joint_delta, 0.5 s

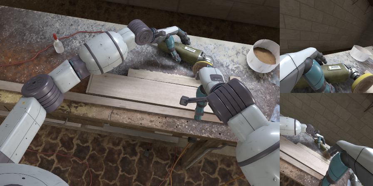R joints 42 110 17 128 94 -67 46, 586 -371 1082, 0 0 -100, 100 0 0, 119, tips 21 -14 152, 30 130 154, 6 130 155. L joints 108 -1 -66 53 77 -45 43, 931 -331 837, -25 -68 -69, -96 28 6, 87, tips 21 -5 154, 30 -112 155, 6 -112 155. Torso joints 273. Camera 197 -204 1839, 43 3 -90, 16 -99 5

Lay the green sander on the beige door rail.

L500500500500500500500485t500493499i500509500m500509500
